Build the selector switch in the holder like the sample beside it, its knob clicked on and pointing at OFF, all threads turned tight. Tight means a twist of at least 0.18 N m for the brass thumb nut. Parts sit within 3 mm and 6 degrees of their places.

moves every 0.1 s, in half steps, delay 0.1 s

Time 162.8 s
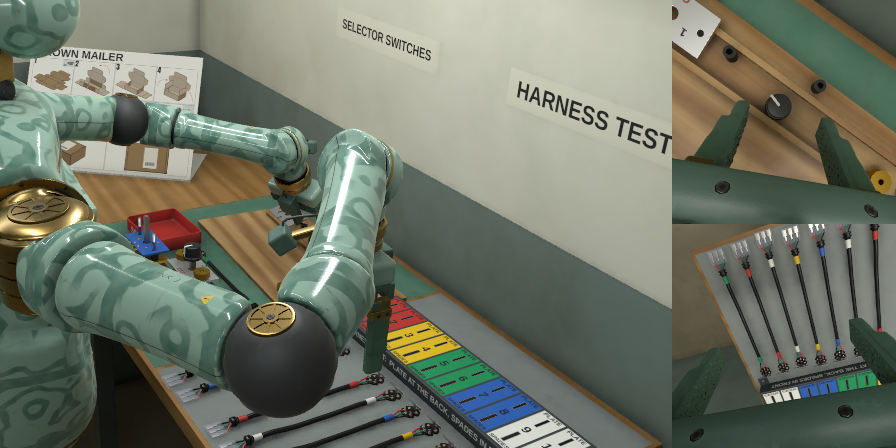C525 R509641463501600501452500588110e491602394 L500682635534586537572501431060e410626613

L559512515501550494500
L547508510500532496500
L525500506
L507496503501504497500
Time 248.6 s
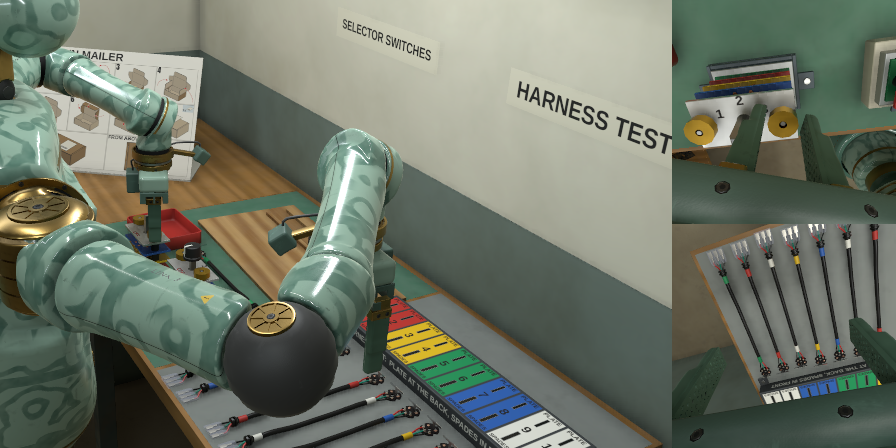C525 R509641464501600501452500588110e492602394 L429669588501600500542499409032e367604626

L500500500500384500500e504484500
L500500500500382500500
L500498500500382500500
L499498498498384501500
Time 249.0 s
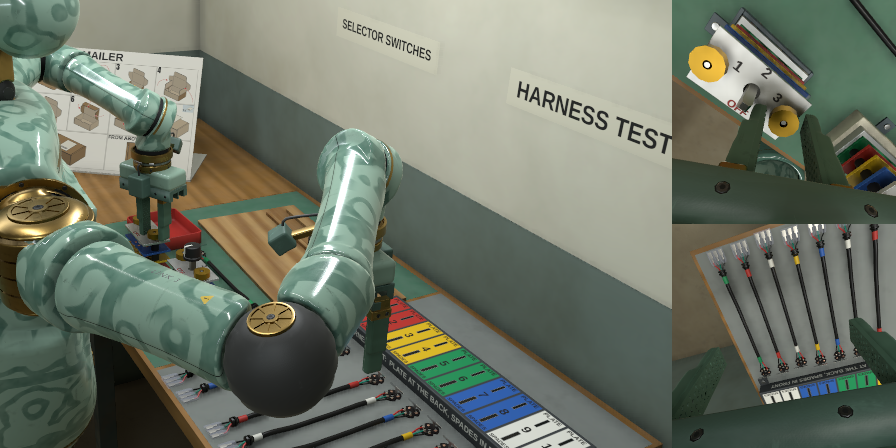C525 R509641464501600501452500588110e492602394 L428670588501600500596499471032e368601626

L500498500498384501500
L500500500498382501500
L500500500501382502500
L500500500501382502500
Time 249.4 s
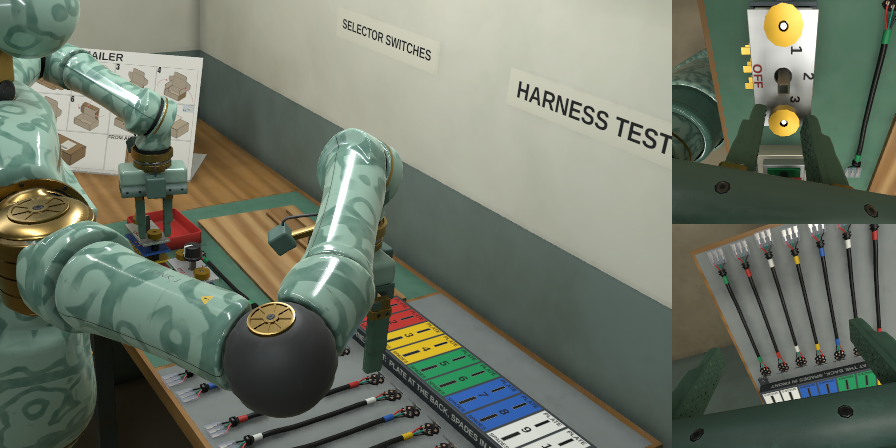C525 R509641464501600501452500588110e492602394 L429669588501600499585500552032e368600626

L497500499500384500500e503484498
L497500499500384500500
L500498500500384500500
L500498500498382501500
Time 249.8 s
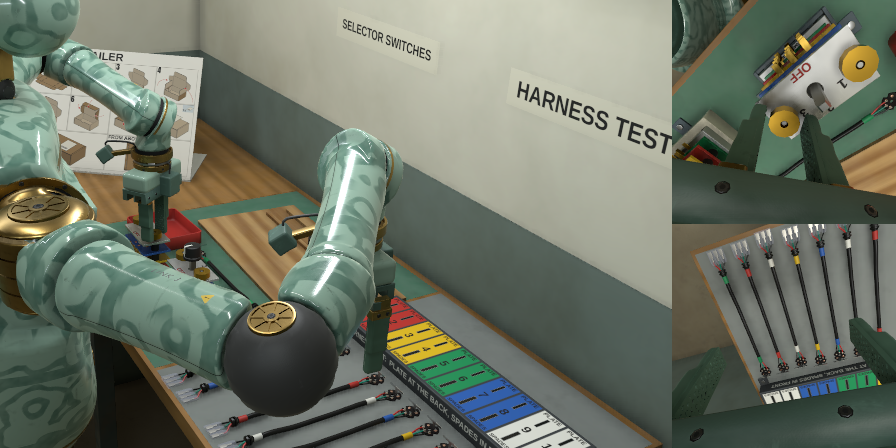C525 R508641464501600501452500588110e492602394 L428670588501600500518500598032e369597626

L500498500498382501500
L499500498500382500500
L499500498500384500500
L500498500500384500500
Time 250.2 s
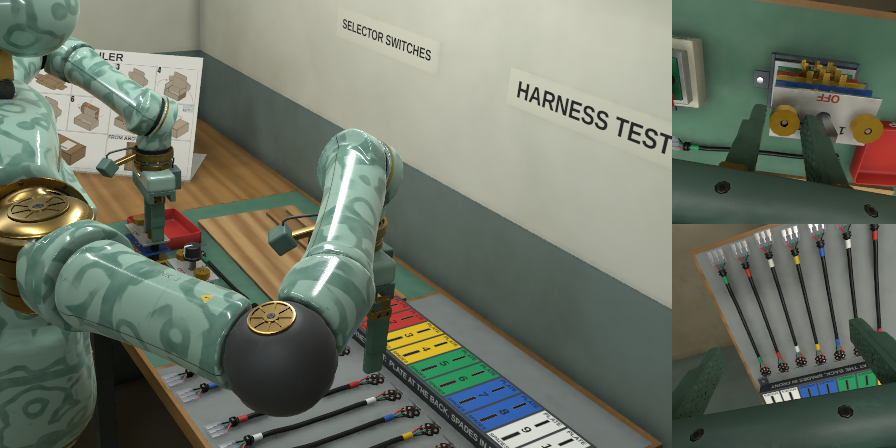C525 R509641464501600501452500588110e492602394 L428670588501600500438501578032e369596626

L498498501500382500500
L497500499500382500500e501482497
L499500498500390500500
L500498500500430500500
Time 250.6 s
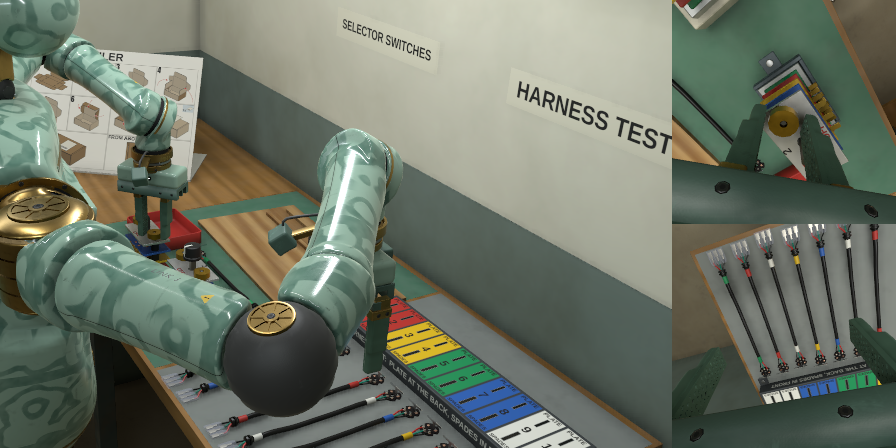C525 R509641464501600501452500588110e492602394 L428669588501600500401501516032e369594625

L500498500
L498500501500496500500
hold
hold
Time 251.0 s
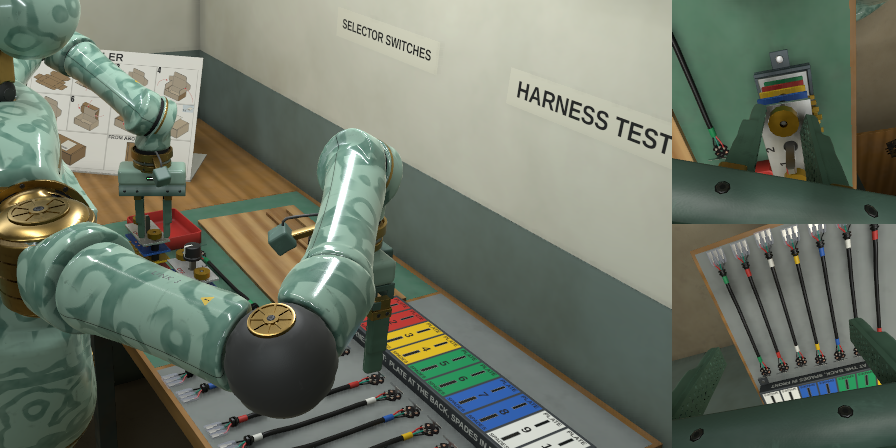C525 R509641464501600501452500588110e492602394 L428669588501600500401501484032e370592625

L499500498500506500487
L499498498500516500500
L499498498500556500500
L499500498500596500500
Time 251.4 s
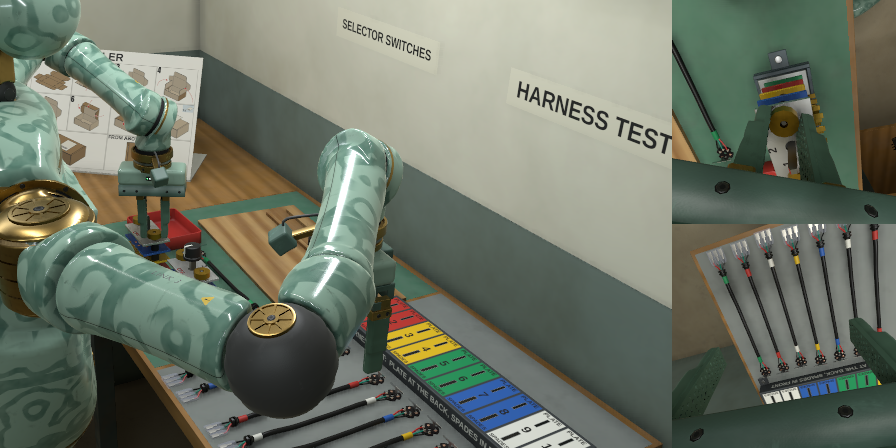C525 R509641464501600501452500588110e492602394 L428669588501600500400501502024e370593625

L499500498500618500493
L499500498500620500504
L499500498500622500500
L500500500500622500500
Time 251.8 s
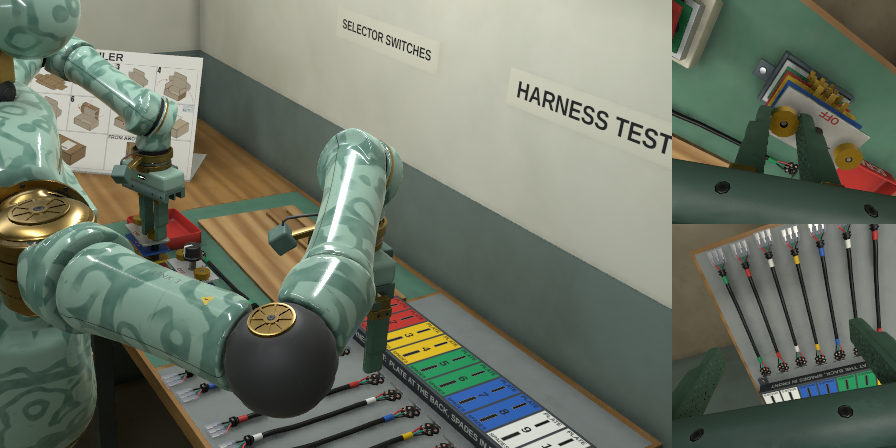C525 R509641464501600501452500588110e492602394 L428670588501600500436501577023e369596626

L502500499500622500500e497508502
L501500497499622498500
L501500497499622498500
L501500497500622500500
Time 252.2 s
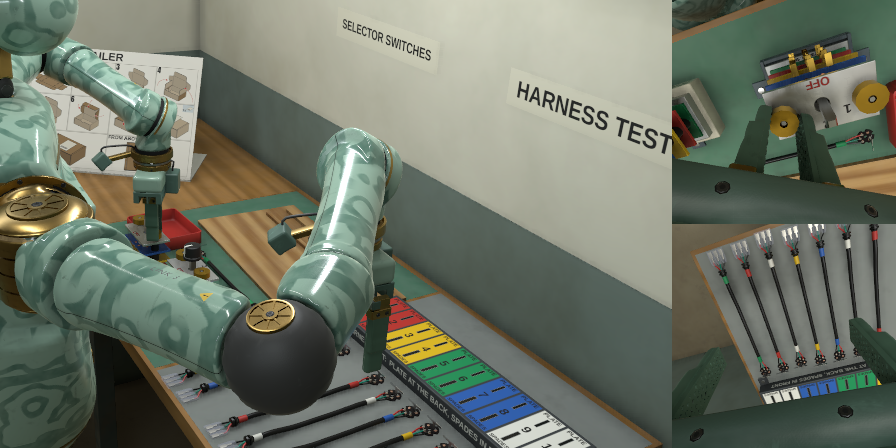C525 R508641464501600501452500588110e491602394 L428670588501600500519500598023e369598626

L501500497500622500500e497508502
L501500497499622498500
L501500497499622498500
L501500497499622498500
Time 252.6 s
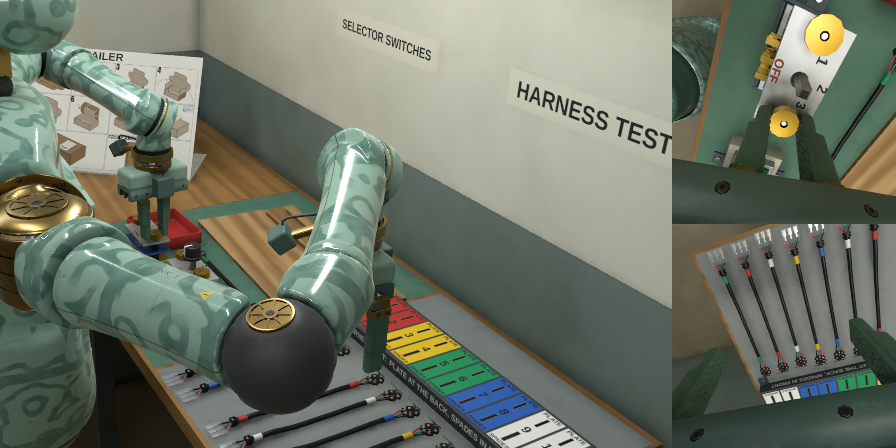C525 R508641464501600501452500588110e491601394 L428670588500600500588500548023e368601626

L501500497500622500500e501504502
L501500497499622498500
L501500497499622498500
L501500497499622498500
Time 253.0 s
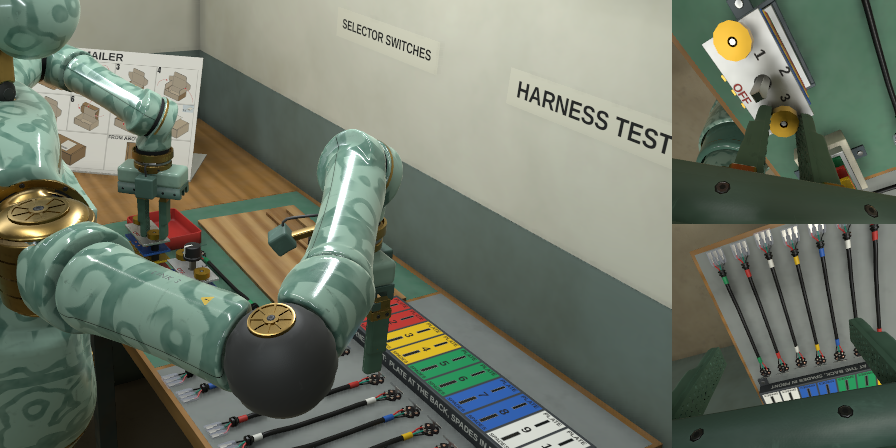C525 R509641464501600501452500588110e492602394 L428670588500600500593500463023e368602626

L501500497501622497500
L501500497499622498500
L501500497499622498500e497504499
L501500497499622498500
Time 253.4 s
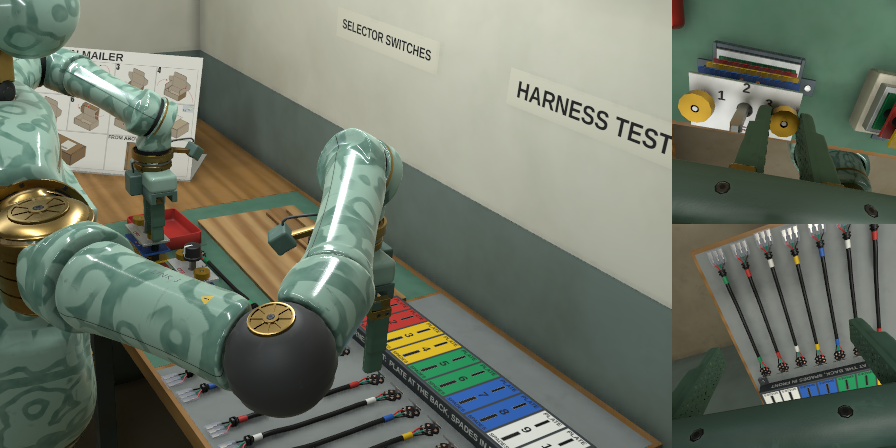C525 R508641464501600501452500588110e492602394 L428670588500600500531500405023e368604626

L501500497499622498500
L501500497499622498500
L501500497499622498500
L501500497499614498500
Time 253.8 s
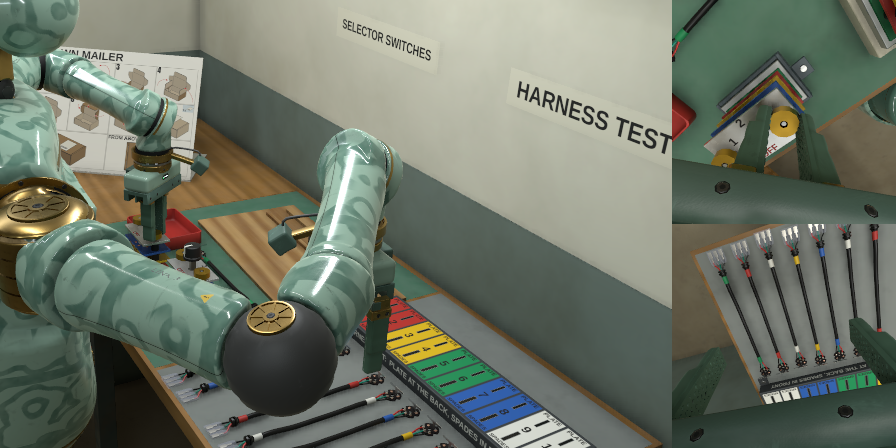C525 R508641464501600501452500588110e492602394 L428670588500600500446500416023e367606626

L501500497499576498500
L501500497500534500500
hold
hold
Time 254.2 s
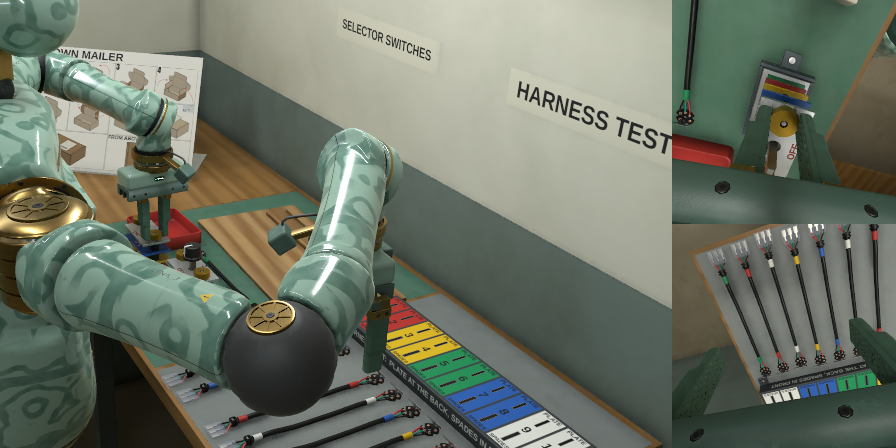C525 R508641464501600501452500588110e492602394 L428670588500600500420500440023e367607626

L500500500500500500500
hold
hold
hold
L501498497499474498510
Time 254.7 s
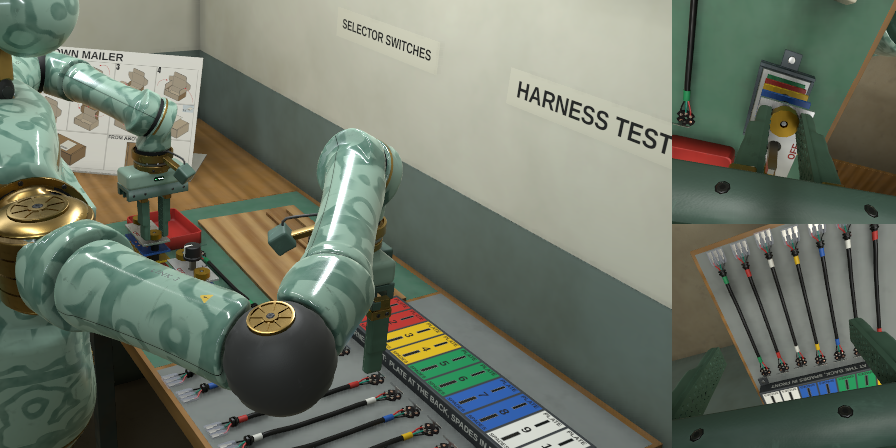C525 R508641464501600501452500588110e492602394 L428670588500600500420500440023e367607626

L501498497499446498508
L501498497500416500500
L500498500500396500500
L500498500500386500500
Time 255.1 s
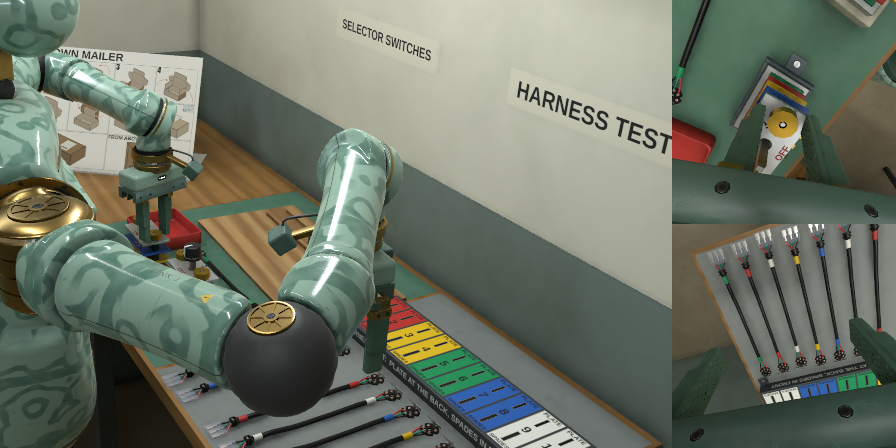C525 R509641463501600501452500588110e492602394 L429670588501600500454500411033e367606626

L498500501498382501500
L500500500498382501500
L500500500500382500500e504484500
L499500498500382500500
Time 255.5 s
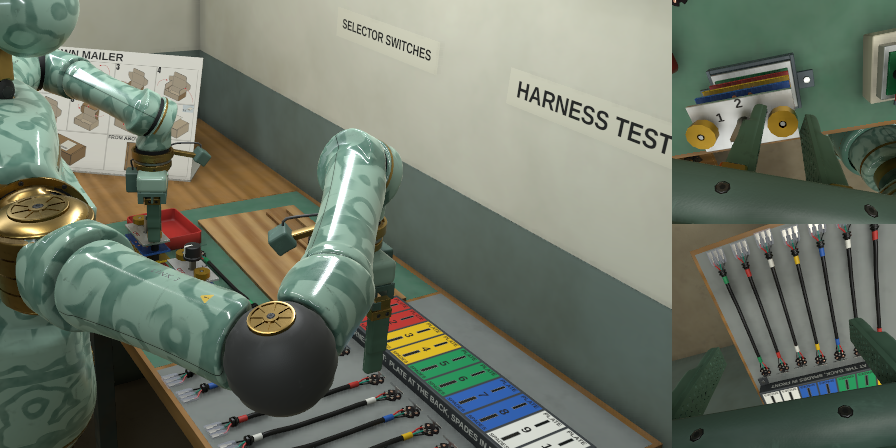C525 R509641464501600501452500588110e492602394 L429670588501600499535499406031e367605626

L499498498500382500500
L498498501500384500500
L498500501498384501500
L500500500498382501500
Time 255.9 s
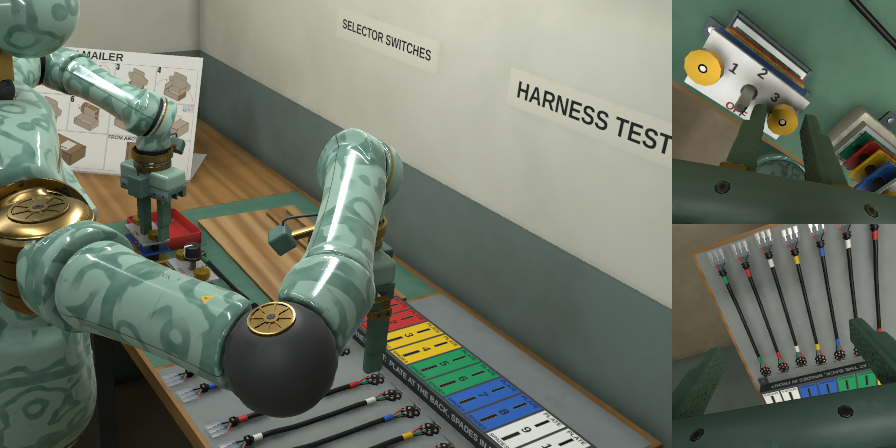C525 R509641464501600501452500588110e492602394 L428670588501600500593499464031e367603626

L500498500501382502500
L500498500501382502500
L499500498500382500500e500488500
L499500498500382500500
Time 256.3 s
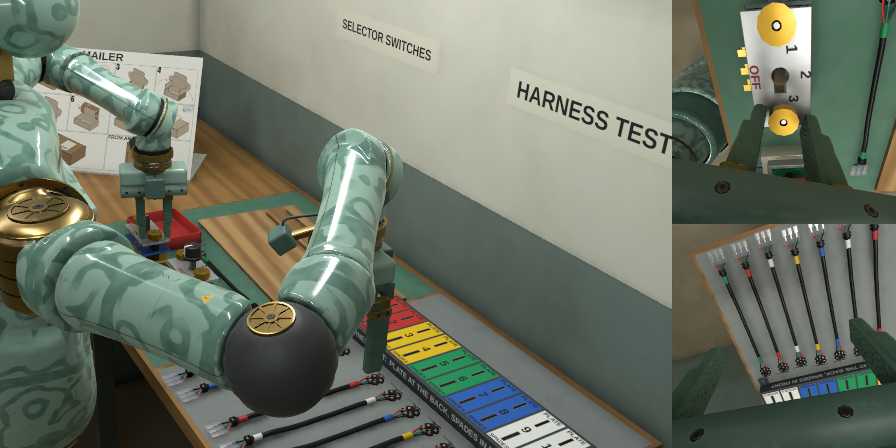C525 R509641464501600501452500588110e491602394 L429669588501600500588499547031e368601626

L499500498498382501500
L498500501498384501500
L498498501500384500500
L500498500500382500500e504482500
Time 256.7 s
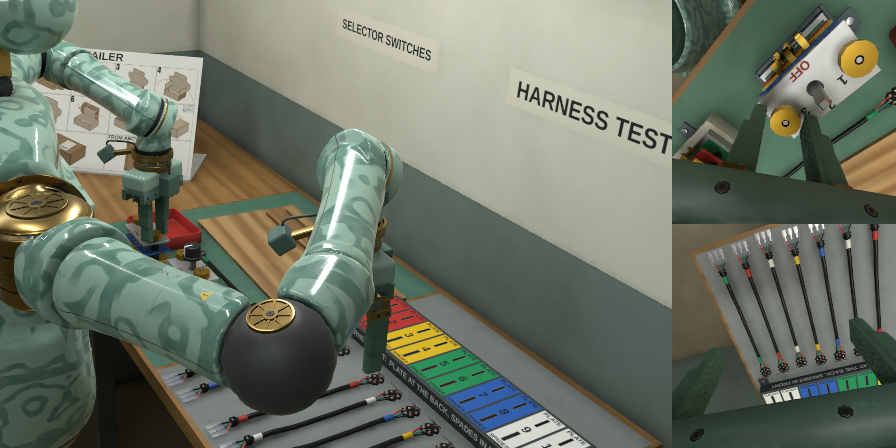C525 R509641464500600501452500588110e491601394 L429670588501600500523500597031e368600626

L499500498500382500500
L500498500500382500500
L500498500498382501500
L498500501498382501500
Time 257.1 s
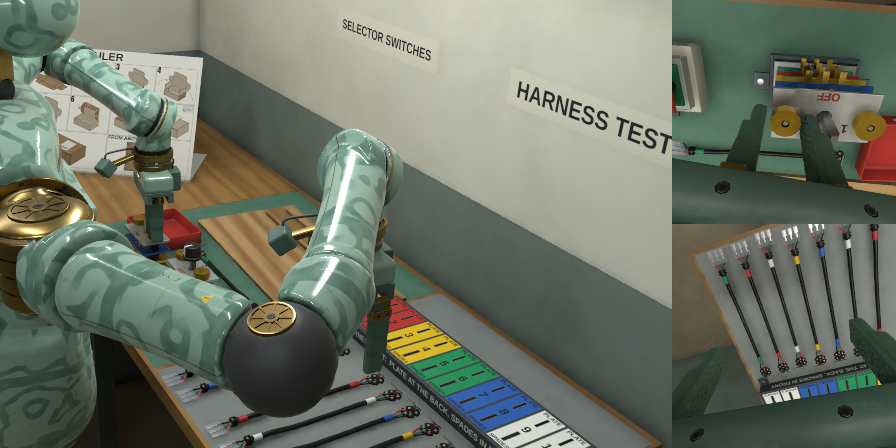C525 R509641464500600501452500588110e492602394 L429669588501600500442501581031e369597626

L499500498500382500500
L499500498500384500500
L500498500500392500500
L498498501500430500500
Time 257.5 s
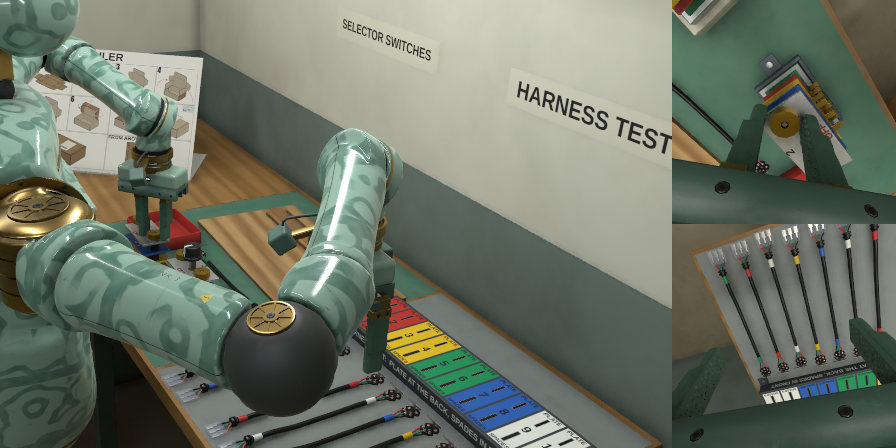C525 R509641464501600501452500588110e492602394 L429670588501600500401501511031e369595626

L500500500500472500500
L499500498
hold
L500498500500502500488
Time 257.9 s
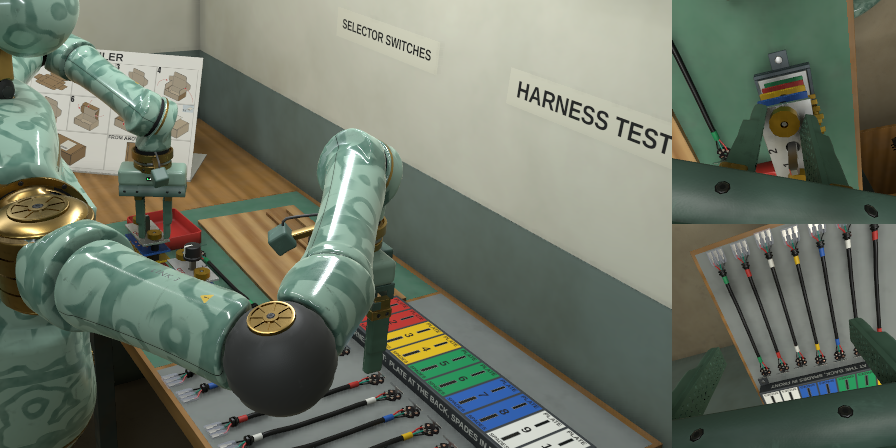C525 R509641464501600501452500588110e492602394 L429670588501600500401501489031e369595626

L500498500500504500500
L500498500500516500500
L500498500500556500500
L500498500500596500492e498506501
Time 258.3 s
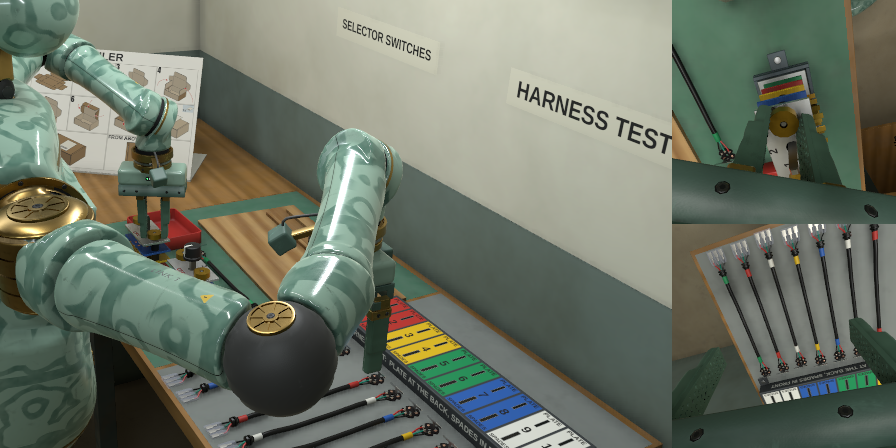C525 R509641464501600501452500588110e492602394 L428669588500600500400500499024e369595626

L500500500499616498500
L500500500499620498500
L500500500501622497504
L500500500501622497500e496506500
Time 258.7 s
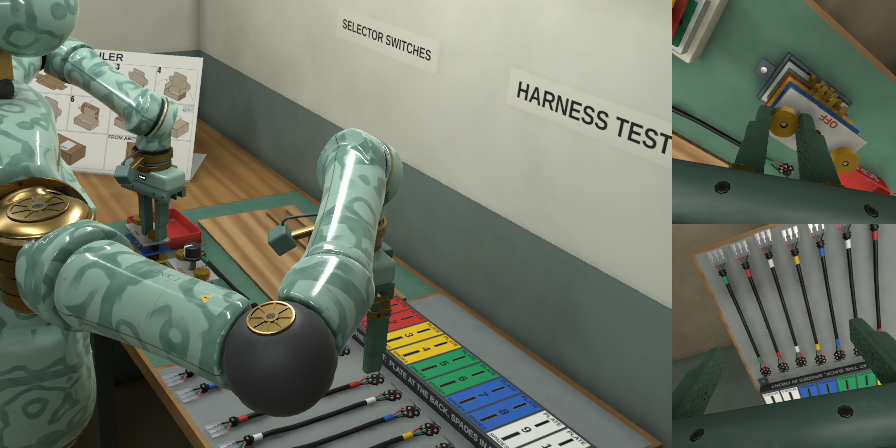C525 R508641464501600501452500588110e492602394 L428670588500600499431501573023e369598626

L502500499500622500500
L502500499500622500500
L502500499499622498500
L501500497499622498500
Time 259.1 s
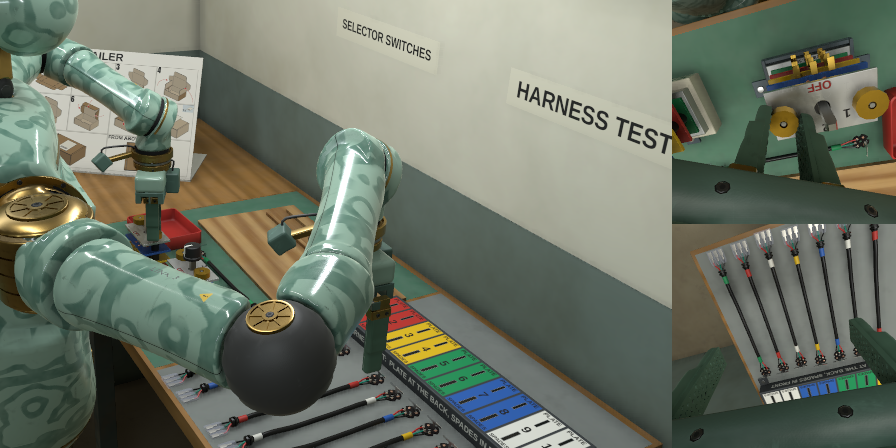C525 R508641464501600501452500588110e491602394 L428670588500600500501500600023e369599626

L501500497501622497500
L501500497499622498500
L501500497500622500500
L501500497502622499500e504502500
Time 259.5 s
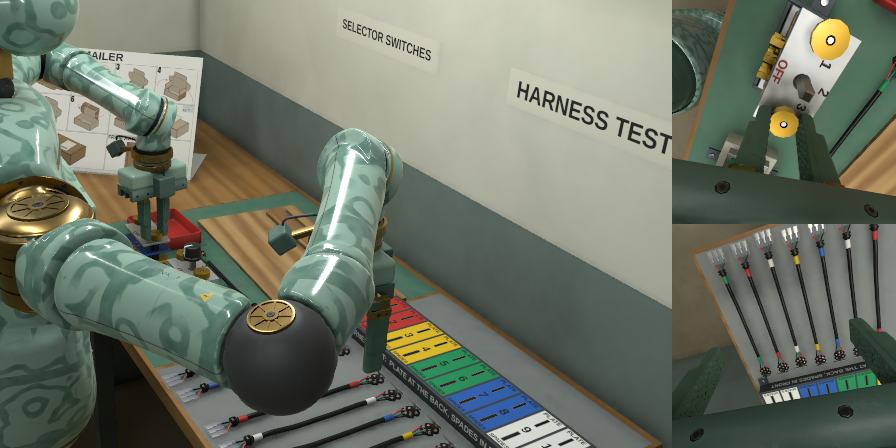C525 R509641464501600501452500588110e491602394 L428670588501600499584500554023e368602626

L501500497499624498500
L501500497499624498500
L500500496499622498500
L500500496499622498500
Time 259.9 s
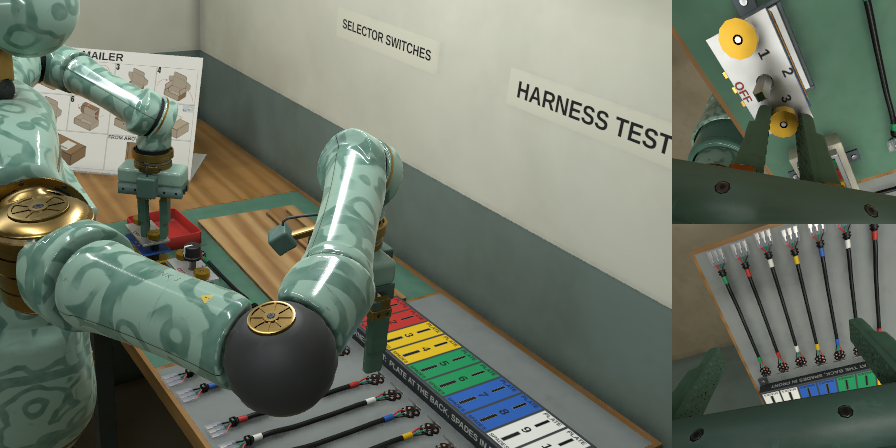C525 R508641464501600501452500588110e492602394 L428670588500600500595500469023e368603626

L500500496499622498500
L500500496499622498500
L500500496499622498500e496506500
L498500497499622498500
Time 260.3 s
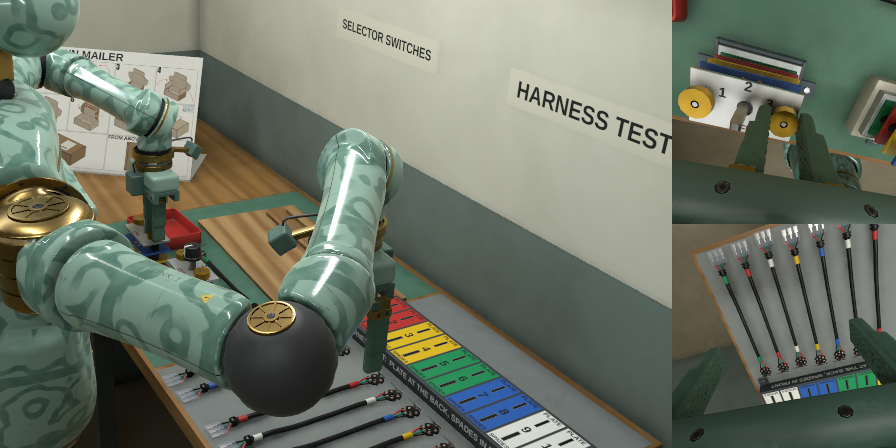C525 R509641464501600501452500588110e491602394 L429670588500600500537500407023e368605626

L498500497499622498500
L498500497500622500500
L499500498500622500500
L499500498500614500500e498506501
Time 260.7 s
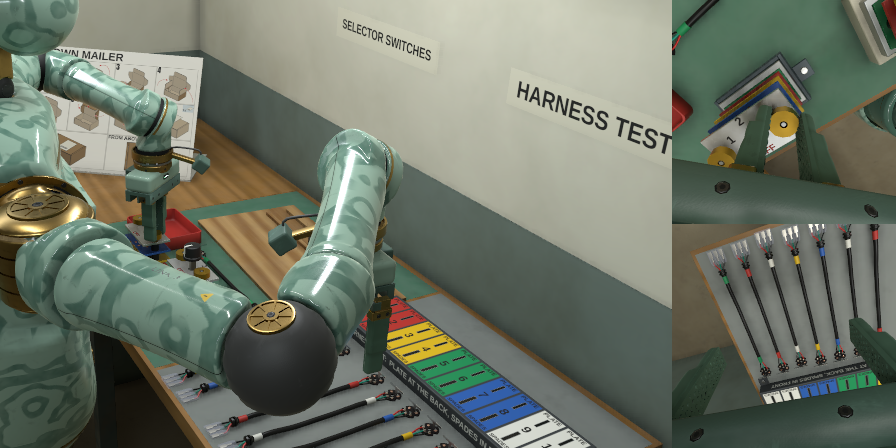C525 R509641464501600501452500588110e491601394 L429670588501600500452500412023e367607626

L499500498500572500500
L499500498500528500500
hold
hold
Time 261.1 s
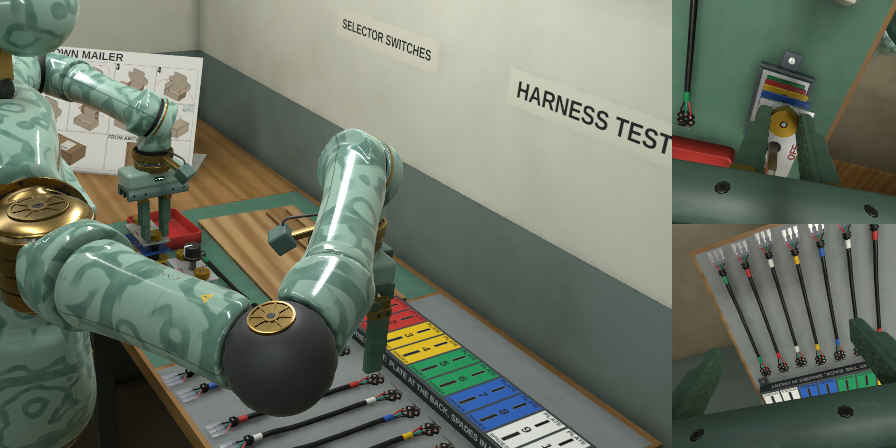C525 R509641464501600501452500588110e492602394 L428670588500600500419500441023e367608626

L499498498499478498510
L499498498500450500508
L499498498500422500500
L500498500500400500500
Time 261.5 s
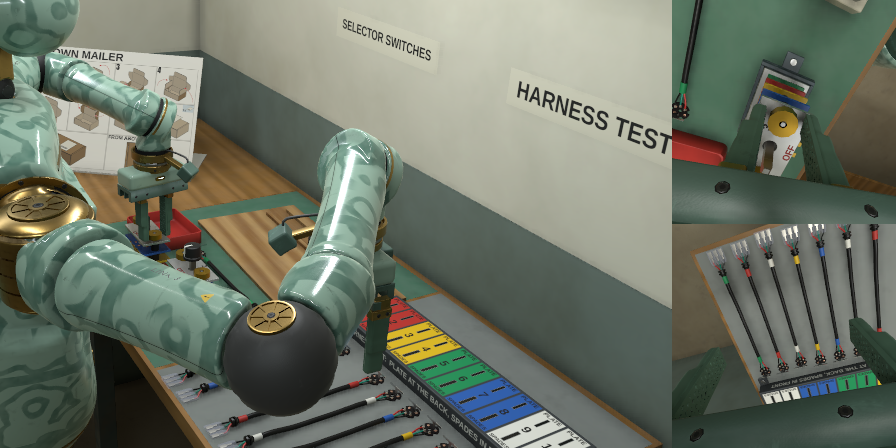C525 R508641464501600501452500588110e491602394 L428670588501600500435500424031e367607626

L498500501500390500500e500488500
L498500501500388500500
L500498500500388500500
L500498500500388500500
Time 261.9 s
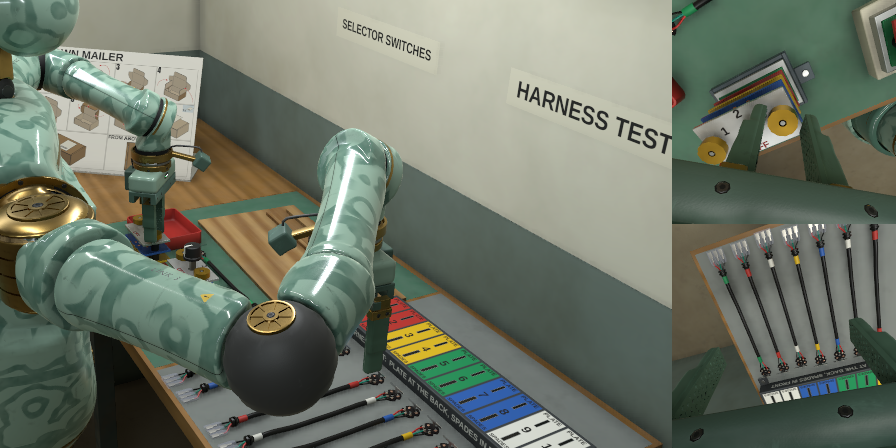C525 R509641464501600501452500588110e491602394 L428670588501600500508500400031e367605626

L500498500500388500500
L500500500498388501500
L499500498498386501500e504486500
L499500498500386500500
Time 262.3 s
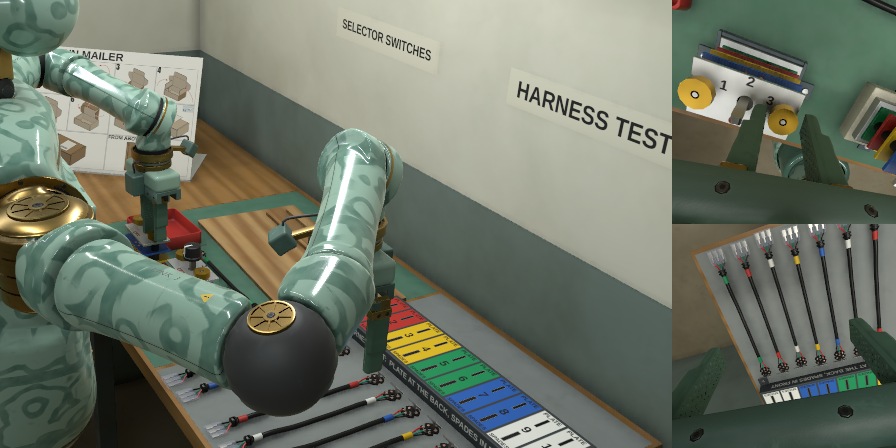C525 R509641464501600501452500588110e492602394 L428670588501600499578499437031e367604626

L500498500500388500500
L500498500500388500500
L498500501499388503500
L500500500499388503500
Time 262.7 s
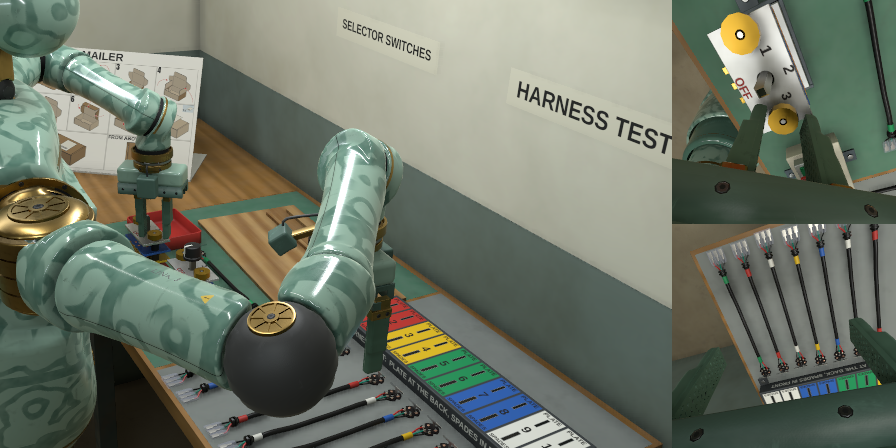C525 R509641464501600501452500588110e492602394 L429669588501600500600499504031e368602626

L500500500500388500500
L499498498500394500500
L497498499500432500500
L500500500500474500500
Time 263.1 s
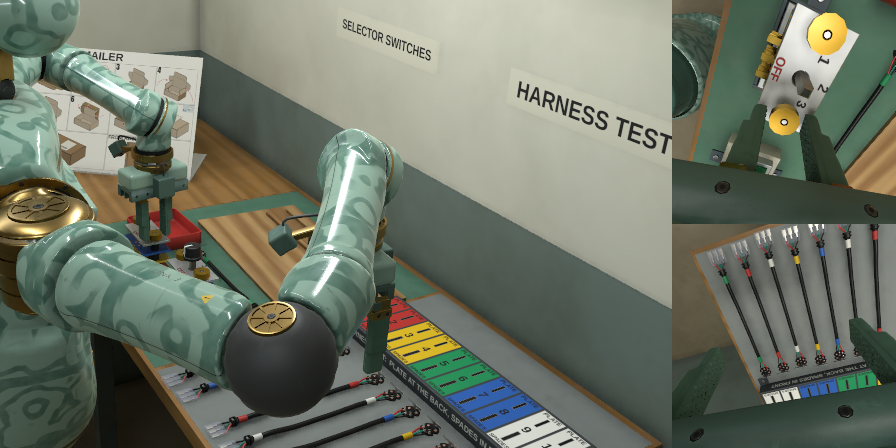C525 R509641464501600501452500588110e492602394 L428669588501600499562500578031e368601626

L500500500
hold
L497498499500502500483
L498500501500504500500
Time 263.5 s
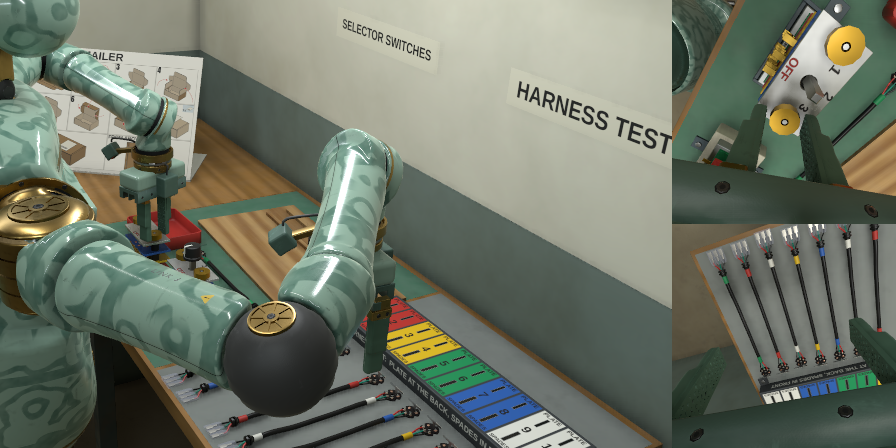C525 R509641464501600501452500588110e492602394 L429669588501600500558500581028e368601626

L500500500500516500500
L498500501500556500500e502496499
L498500501500596500500
L498500501502616499500
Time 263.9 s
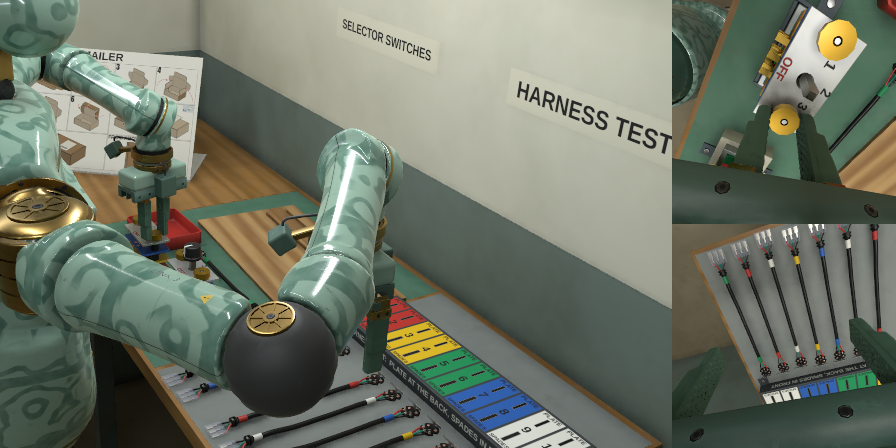C525 R509641463501600501452500588110e492602394 L428669588501600499578500563024e368601626

L500500500502616499500
L500500500500596500500
L500498500500572500500
L501498502499558498500
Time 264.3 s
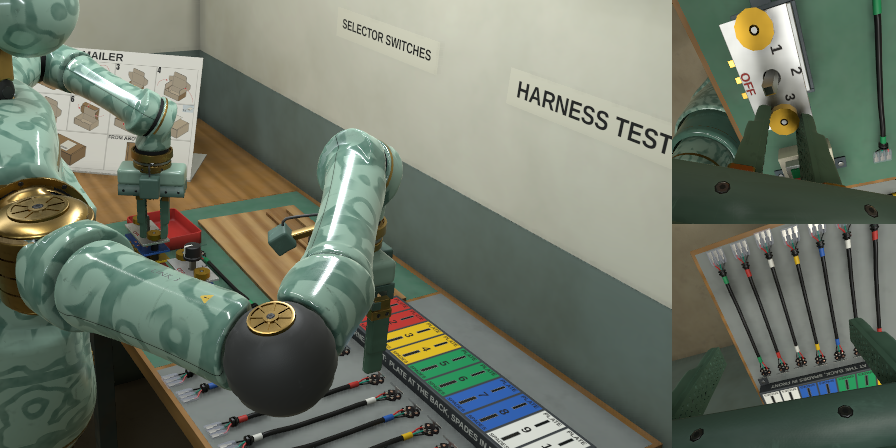C525 R508641464501600501452500588110e492602394 L428670588500600499600500493024e368603626

L500498500501556497500
L500498500502554499500
L500498500502554499500
L500498500500556500500
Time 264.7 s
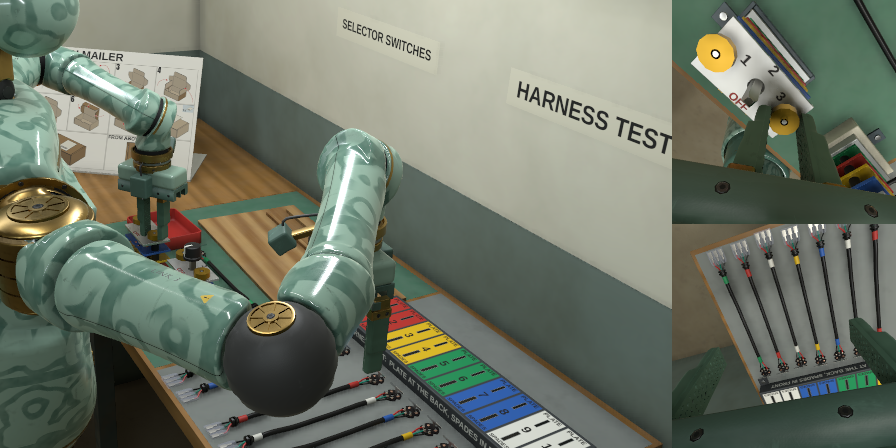C525 R508641464501600501452500588110e492602394 L428670588501600500589499454024e368604626

L500500500499556498500
L500500500499556498500e497498499
L500500500500552500500
L500498500500542500500
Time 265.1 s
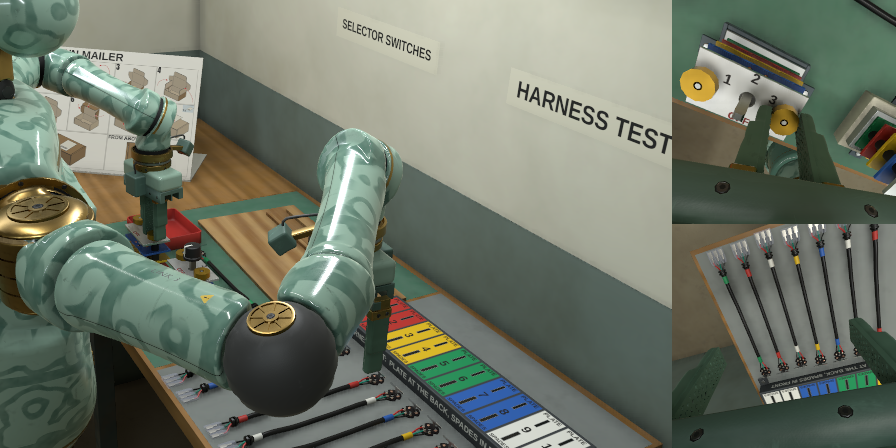C525 R508641464501600501452500588110e492602394 L428670588501600499565499424023e367604626

L500500500500484500500
hold
hold
hold
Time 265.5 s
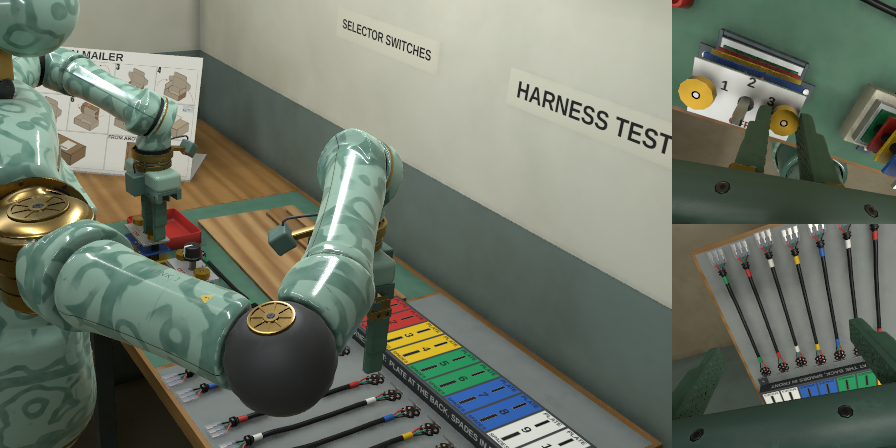C525 R509641464501600501452500588110e492602394 L428670588501600500566499425023e367604626

hold
L499500498500498500510
L499500498500498500509
hold
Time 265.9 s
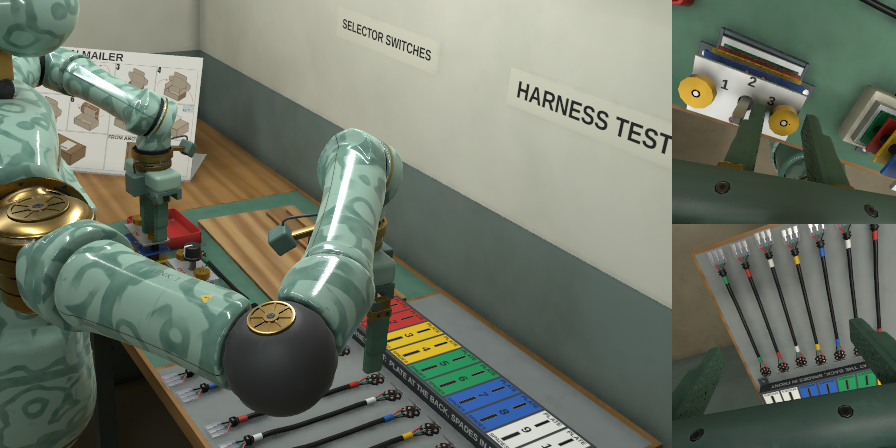C525 R509641464501600501452500588110e492602394 L428670588501600500566499425032e367604626

hold
L500488500
L501464502
L511442510501502497500
L531428526504504495500
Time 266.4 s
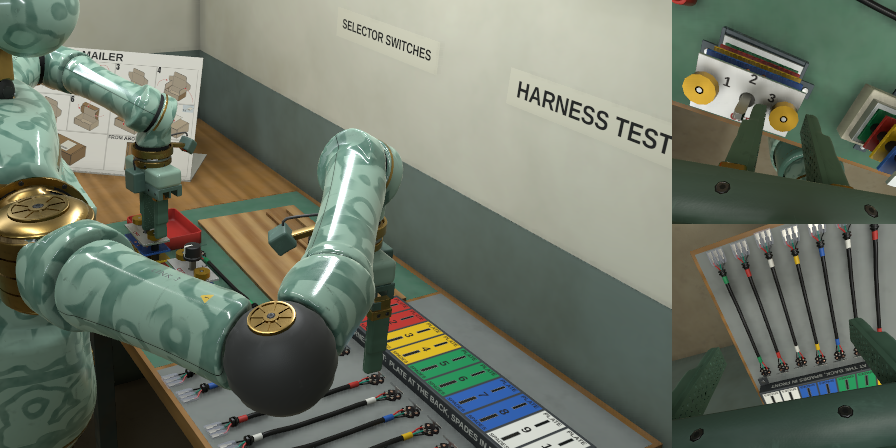C525 R509641464501600501452500588110e492602394 L429665589501600500567499425032e367602626

L555436541507506493500
L574462553509506492500
L585484560510506489500
L589496562509508487500
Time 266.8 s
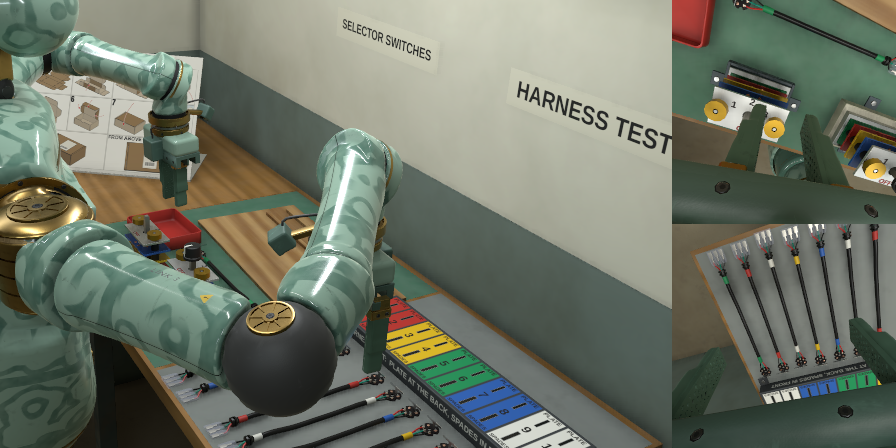C525 R509641463501600501452500588110e492602394 L441654598506600504564499423032e373598626

L589502562509508487500
L589508562510508486500e547506496
L589516562510508486500
L586524561510508486500
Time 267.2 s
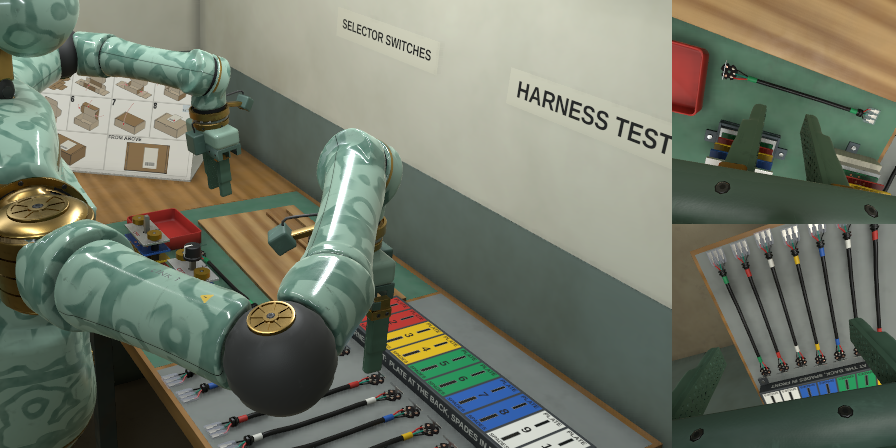C525 R509641464501600501452500588110e492602394 L459655611515598510559499419032e383600625

L582536559510508486500
L580548556509508485500
L576558553509508485500
L572566549509508485500
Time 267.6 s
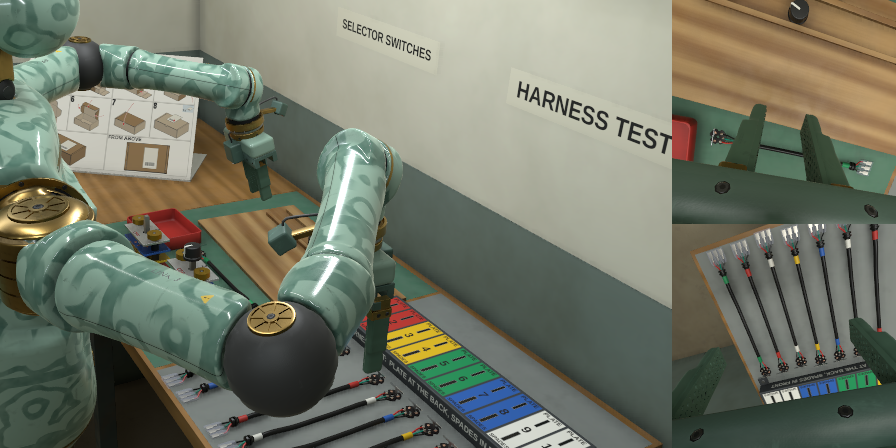C525 R509641464501600501452500588110e492602394 L476663623524596514554499416032e393607623

L568570547509508487500
L567572545509506487500e544540479
L559568541509506487500
L548556534505504490500
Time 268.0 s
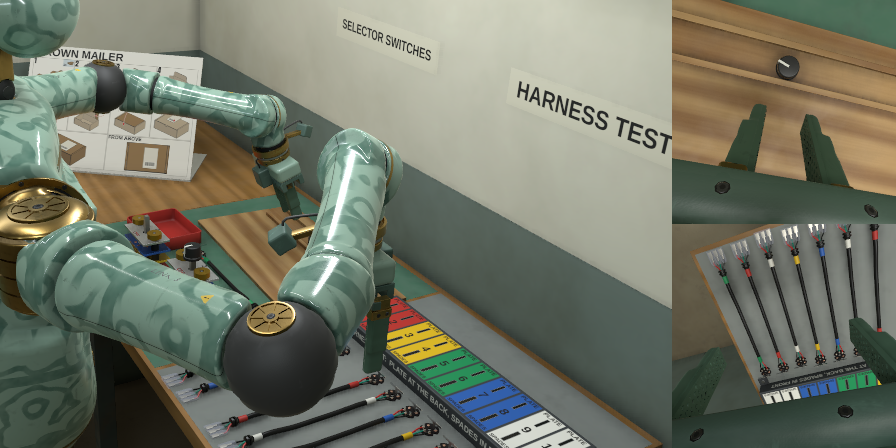C525 R509641464501600501452500588110e492602394 L489675632531593518551499414032e400614620

L531538523503502493500
L514518510
hold
L500500500
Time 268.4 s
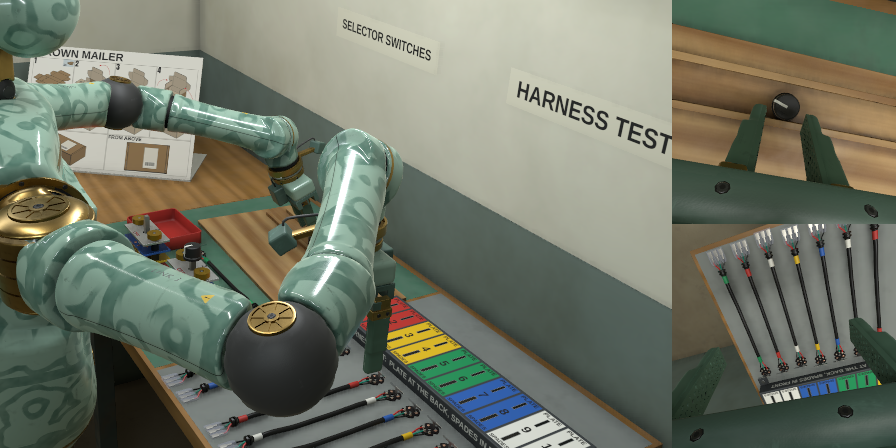C525 R509641464501600501452500588110e492602394 L496684637535592519549499413032e406619617

hold
hold
hold
L503510501500502500508
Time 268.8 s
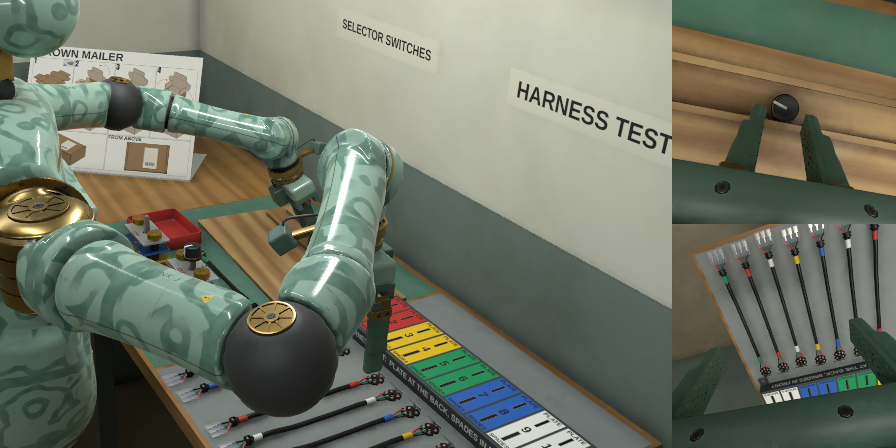C525 R509641464501600501452500588110e492602394 L496684637536591519549499413032e406619617

L508520502
L512526500500504500500
L512526500
L507524503
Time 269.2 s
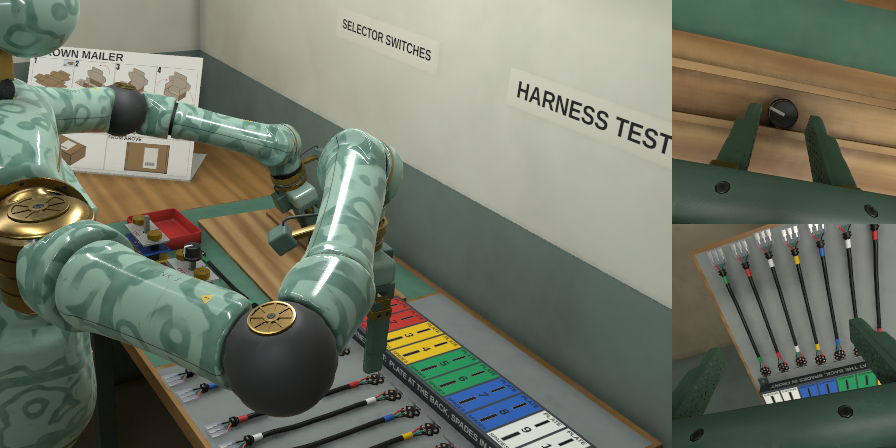C525 R509641464500600501452500588110e492602394 L498689637536591518547499412040e409622615

L504522502
L503514501
hold
hold
